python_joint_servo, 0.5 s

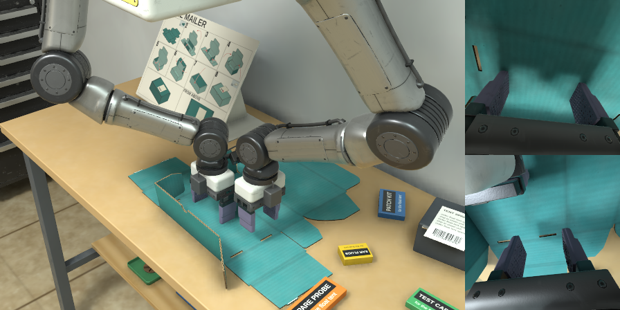R joints 29 28 -108 100 21 -67 8, 167 -97 51, 0 0 -100, 100 0 0, 55. L joints -21 3 -39 88 -11 -70 41, 146 35 15, 0 0 -100, 0 -100 0, 90. Torso joints 690. Base. Camera -448 -766 773, 53 66 -53, 77 -63 0
right.servo_j([0.501, 0.486, -1.887, 1.743, 0.367, -1.164, 0.142])
right.gripper.move(0.055)
left.servo_j([-0.364, 0.050, -0.673, 1.529, -0.198, -1.218, 0.718])
left.gripper.move(0.090)
torso.move(0.690)
base.move(0.000, 0.000, 0.000)

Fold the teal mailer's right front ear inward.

right.servo_j([0.421, 0.584, -1.955, 2.027, 0.198, -1.351, 0.287])
right.gripper.move(0.062)
left.servo_j([-0.353, 0.047, -0.670, 1.489, -0.194, -1.188, 0.720])
